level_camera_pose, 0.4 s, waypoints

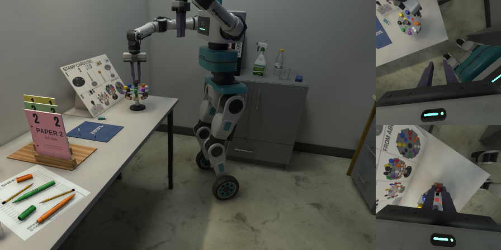R -303 411 1420, 0 100 0, 99 0 12, 21. L -35 137 1395, 0 100 1, 44 0 90, 32. Base. Camera 1313, 1 44 90, 100 -2 0
R424603605500600500599500512021 L491534599500600501544500590032 B500500500

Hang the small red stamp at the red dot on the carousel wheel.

R425603600500600500599500512013
